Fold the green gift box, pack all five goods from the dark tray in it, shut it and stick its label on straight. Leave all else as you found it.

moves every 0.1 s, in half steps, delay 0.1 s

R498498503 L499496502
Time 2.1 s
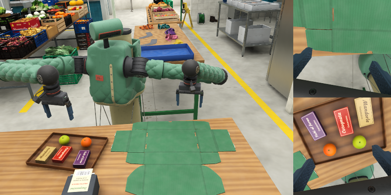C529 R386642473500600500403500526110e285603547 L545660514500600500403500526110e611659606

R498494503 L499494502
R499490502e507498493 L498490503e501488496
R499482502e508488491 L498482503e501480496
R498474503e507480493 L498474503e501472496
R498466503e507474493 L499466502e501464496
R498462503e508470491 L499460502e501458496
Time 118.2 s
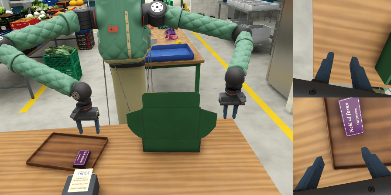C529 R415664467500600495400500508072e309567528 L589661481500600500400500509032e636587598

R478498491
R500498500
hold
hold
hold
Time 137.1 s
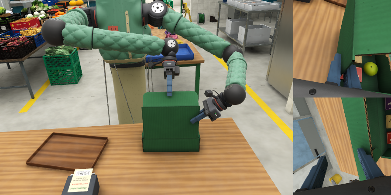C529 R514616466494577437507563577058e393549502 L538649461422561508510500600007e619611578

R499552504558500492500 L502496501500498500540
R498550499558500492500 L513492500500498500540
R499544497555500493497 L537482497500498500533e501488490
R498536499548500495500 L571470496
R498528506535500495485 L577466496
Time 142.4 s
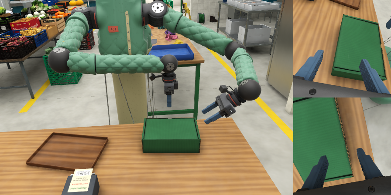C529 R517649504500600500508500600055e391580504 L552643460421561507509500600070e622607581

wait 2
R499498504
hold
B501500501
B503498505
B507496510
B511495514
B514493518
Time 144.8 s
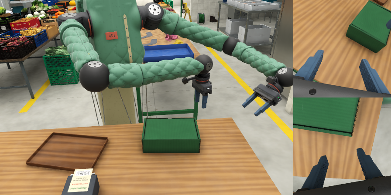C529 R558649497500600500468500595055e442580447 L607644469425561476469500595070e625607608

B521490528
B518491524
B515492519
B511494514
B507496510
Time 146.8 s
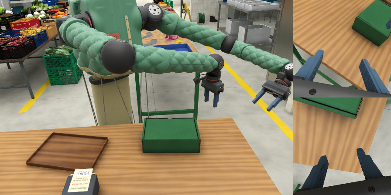C529 R569650498500600499457501590055e466556436 L622644476428561467458500591070e623606616

hold
hold
R497472500 L526496517
R496448501 L554496532
R497438503 L566496543
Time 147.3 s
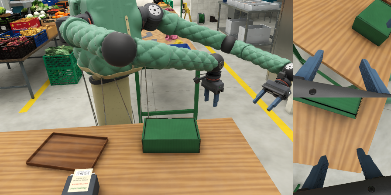C529 R570648498500600500457500590055e466551436 L624644477428561467458500591070e623606616

R497444503 L563498543
R497462500 L565498541
L559496535
L536496522
L511496509
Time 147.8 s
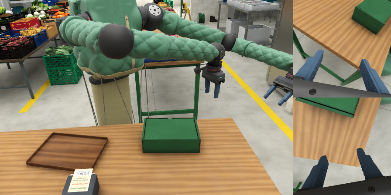C529 R569637498500600499458501591055e465545436 L640644487428561467458500591070e624604620

Le501502480
L496496501
R497496503
hold
B494499498
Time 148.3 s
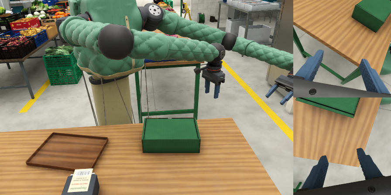C529 R569637498500600500457500590055e465545436 L643644489428561467458500591070e625603620

B484496495
B473493491
B463491487
B452490482
B445489480
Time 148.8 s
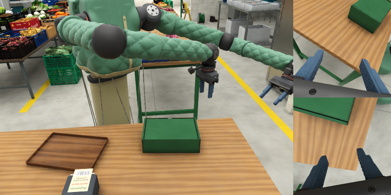C529 R561638502500600500459500591055e453544442 L635645491427561469460499592070e617602625

B439488479
B437486478
B436485478
B436484480
B439485480
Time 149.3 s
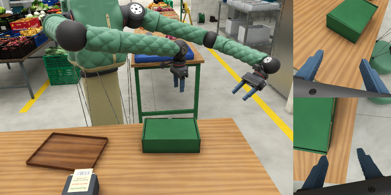C529 R529636518501600499467501594055e419545466 L601642502425561475468500595070e597602634

B447486482
B453488485
R496498499 B461490487
B471492490
B482495494
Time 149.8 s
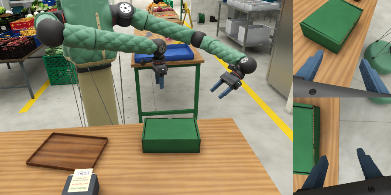C529 R505637533500600499473501596055e392545489 L576643512424561480474500597070e580603644

hold
hold
hold
hold
hold
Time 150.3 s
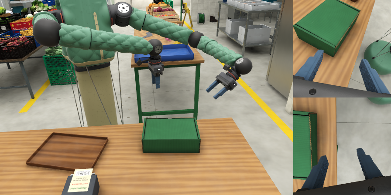C529 R502638535500600500474500597055e387546493 L573645513423561481475499597070e577603645

hold
hold
hold
hold
R470502464493502500497 L497498500
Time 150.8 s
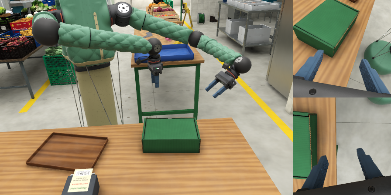C529 R501637536500600499474501597055e387545493 L572643514423561480475500597070e577603646

R440506431484504498500
R426506416481504498500
R426506416480504500496
R429506418480504500500
R431508416480506497497e449486488
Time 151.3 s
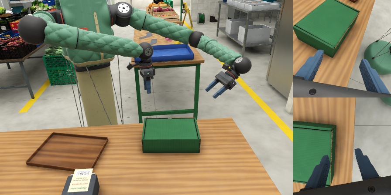C529 R488639519501599487477513596048e374541489 L572643513423561480475500597070e577603647

R432508415480506497500
R432506415480504500500
R429506418480504500500
R429506418481506498495
R429506415480506497500e449498494
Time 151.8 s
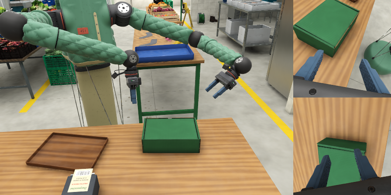C529 R470642496501595469481531593045e357536486 L572644514423561480475500597070e577603646

R429506415480504497500e452496496
R431506419481504498500e452500496
R431506416481506498495e452508496
R432506418480506497500e457510497
R429506418480506497500e454512497
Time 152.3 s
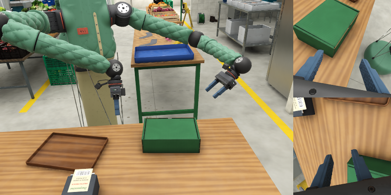C529 R451644473502588453487547587035e340534484 L572643514423561480475500597070e577603647

R431504419481504495500e453512499
R431506419481504495500e457516500
R431508419480506497500e463520499
R434512419480506497500e466526499
R438526420481504495500e474536498
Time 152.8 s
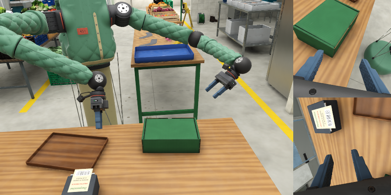C529 R433646450502578437493563578035e324535485 L572643514423561480475500597070e577603647

R446540423481504495500e488546496
R455556427480506497500
R469568438482506497500
R483568457490502497500
R494560472e528554494
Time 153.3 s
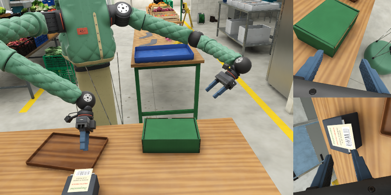C529 R420659430501566425498575566035e318546484 L572644514423561480475500597070e577603646

R499532489e528530496 Le494508478
hold
hold
L499490502
hold
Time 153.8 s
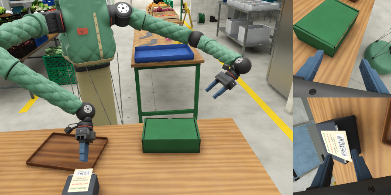C529 R420667426502565424499576565035e320552484 L572643514423561480475500597070e577603647

hold
R497498500
R497500500
hold
hold
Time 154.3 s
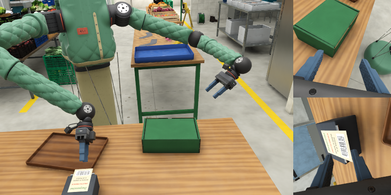C529 R420668425502565424499576565035e320552483 L572644514423561480475500597070e577603647

hold
R497510488
R495526474498500499500
R493534470
R495530471497500500478
R496510482
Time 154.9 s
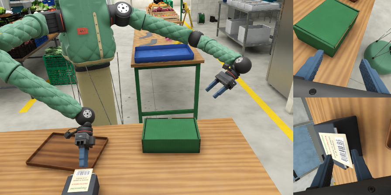C529 R419672422502564423499577564035e321556483 L572643514423561480475500597070e577603646

R498496493500500500500
hold
R496494502
R496496502500500500487
hold
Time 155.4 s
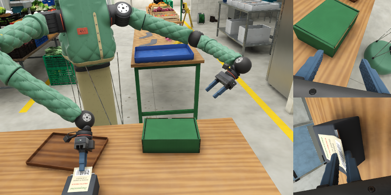C529 R419674418502564423499577564013e322558483 L572643514423561480475500597070e577603647

hold
hold
R498508506
hold
hold
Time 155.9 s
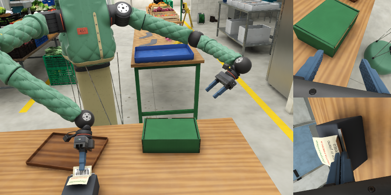C529 R419672418502562422499578562000e322557483 L572644514423561480475500597070e577603646

R498488506e514494498
R498464506e508478499 Le495508481
R500424503e496454502
R505398509e495442504
R521392521500502500500e509448502
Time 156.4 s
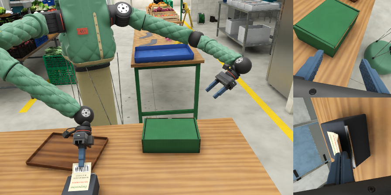C529 R419665418502564423499577564000e321551484 L572644513423561480475500597070e577603647

R544404539e533454500
R564444552500502500500e564478496
R581472562497504500500
R590490567
R588500570e596520496
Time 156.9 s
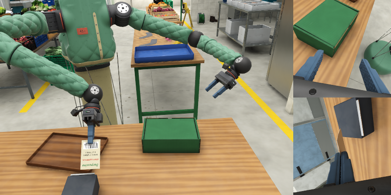C529 R431646427501563423500577563000e328540484 L572643514423561480475500597070e577603647

R585500570498502499500e601518500
R585500573497504500500
R586500571
R588500570498502499500
R588500570498502499500e605526515
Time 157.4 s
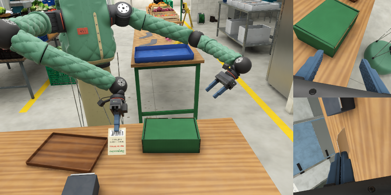C529 R457646447498562421501579562000e351543484 L572643514423561480475500597070e577602647

R585502570497502500500
R589500571497502500500
R588500570
R583498569498502499500
R588500573498502499500e608534537
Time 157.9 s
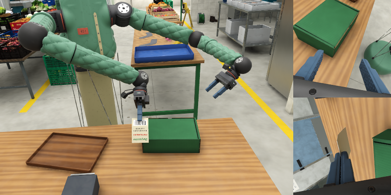C529 R482647466496560420502580560000e376548489 L572644514423561480475500597070e577603647

R586500569497502500500e602532541
R588502570497502500500e603534546
R580514567498502499500
R572518560498502499500
R540512536
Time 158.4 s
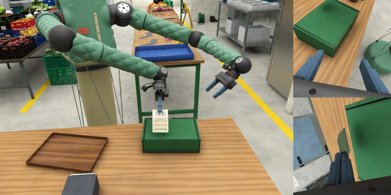C529 R506649484495559419504581559000e401555499 L572644514423561480475500597070e577602647

R512502514
hold
hold
hold
hold
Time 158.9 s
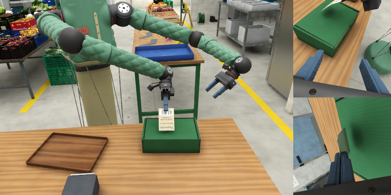C529 R512651489494559419504581558000e407558502 L572643513423561480475500597070e577602646

hold
R499496502
hold
hold
hold
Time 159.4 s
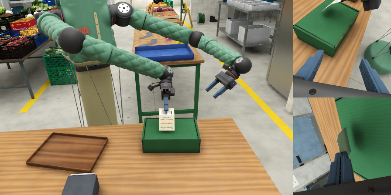C529 R512651489494559419504581558000e407558502 L572644514423561480475500597070e577602647

hold
R498526506
R499556512
R499564514
R499550514
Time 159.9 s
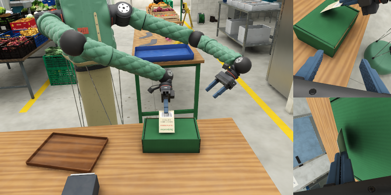C529 R512657490494559419504581558000e409562503 L572643514423561480475500597070e577602647

R499538514
R497528510
R496518505
R496512502
hold
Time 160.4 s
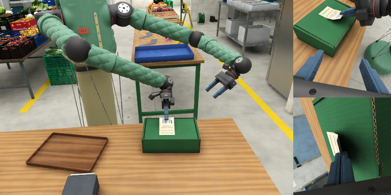C529 R512668492494558419504581558000e411569506 L572643514423561480475500597070e577602647

hold
hold
hold
hold
hold
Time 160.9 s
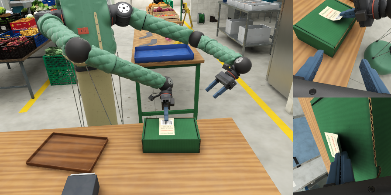C529 R512669492494558419504581558000e411570506 L572644514423561480475500597070e577602646

R496496502
hold
hold
R497496500500500500514
hold
hold
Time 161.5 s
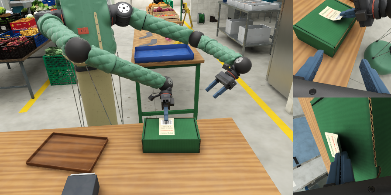C529 R512668492494559419504581558000e411569506 L572643514423561480475500597070e577602647

hold
hold
hold
R498492516
R500484540
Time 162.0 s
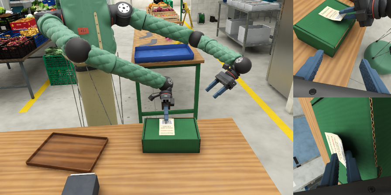C529 R512668492494559419504581558014e411569506 L572644514423561480475500597070e577602646

R500472546513500500500
R498464526534500498500
R495466486548500497494
R493484447549500495500
R491502423546500495486
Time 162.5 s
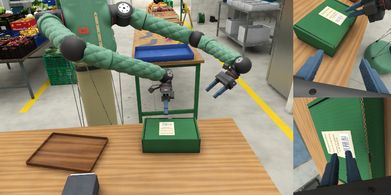C529 R512662498495574433505567574014e405567501 L572643514423561480475500597070e577602646

R491514420545500497500
R493522427542500497500
R494532430544500496500
R493538450534500496500
R494534475515500497500
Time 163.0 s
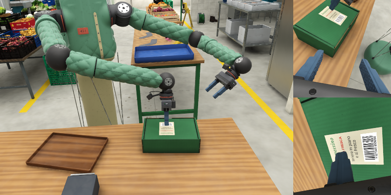C529 R511666480497594465506535593000e391575495 L572644513423561480475500597070e577602647

R497522498
R498510503
R498492506
R497480513
R500478530
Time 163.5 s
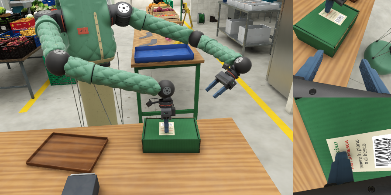C529 R511672475499597476507525597000e390580496 L572643514423561480475500597070e577602647

R502488550
R499502550
R500516530
R499518512
R498508503
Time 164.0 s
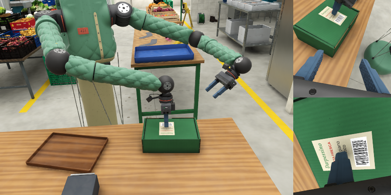C529 R511672484499597475507525597000e390579496 L572643514423561480475500597070e577602647

R496492505
R497478513
R500474530
R501484548
R499504550
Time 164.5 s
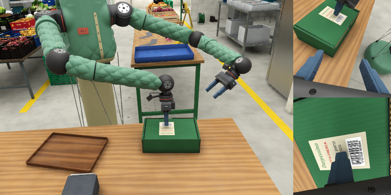C529 R512670487499597475507525597000e390578496 L572644513423561480475500597070e577602647

R498518529
R498520509
R499510502
R497488500
R497464500
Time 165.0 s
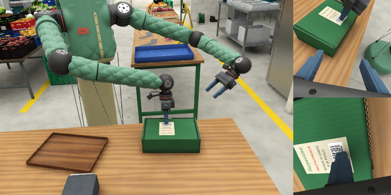C529 R512673494498597475507525597000e392580497 L572643514423561480475500597070e577602646

R497456500500500500500
R499472502
hold
hold
R497496500
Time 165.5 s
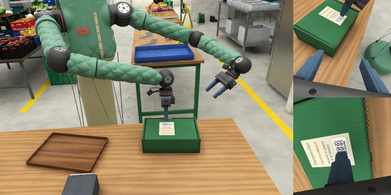C529 R512667493498597475507525597000e391577496 L572643514423561480475500597070e577602647

R492476504500500500525
R483438509
R467418520500500500540
R447428533500500500540
R432444543500500500532
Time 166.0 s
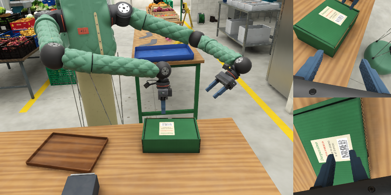C529 R508656496498597475507525597038e387571493 L572644514423561480475500597070e577602647

R422458549
R421466550e457482484
R419468553e454480485
R437476540
R467488520
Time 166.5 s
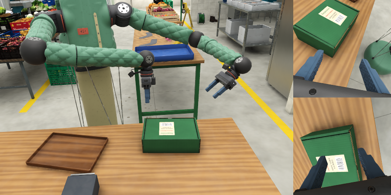C529 R488645509499597475507525597060e372563487 L572644514423561480475500597070e577603647

hold
hold
R499498502
hold
hold
